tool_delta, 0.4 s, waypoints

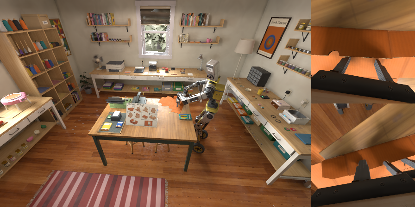R 472 1186 1836, -12 99 -12, -39 -16 -91, 0. L 376 1219 1742, -1 100 0, -54 0 -84, 69. Base. Camera 1234, 0 56 83, 100 0 0

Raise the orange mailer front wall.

R496500505500500500502 L500500514500500500501 B500500500
